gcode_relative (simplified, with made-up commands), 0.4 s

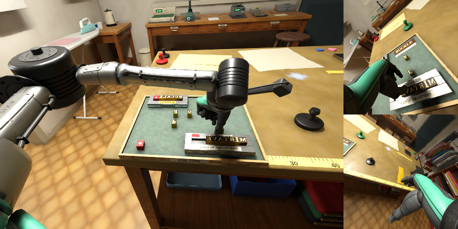R 414 -418 343, 0 0 -100, 100 0 0, 96, tips 15 -12 123, 21 106 124, 4 106 125, -13 107 122, -28 104 102. L 509 95 69, 0 0 -100, -90 -44 0, 13, tips 15 -27 124, 15 -67 126, 7 -43 73, -10 -41 64, -22 -40 58. Base. Head 26 31. Camera 149 40 399, 68 38 -62, 43 -90 -7

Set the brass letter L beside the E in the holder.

T2 G91 G1 X30.8 Y-10.4 Z-10.9 A-0.3 B-0.4 C4.9 S13.3
T2 M100 (ring) 0.0 1.0 1.6
T2 M100 (little) 0.3 1.1 1.8
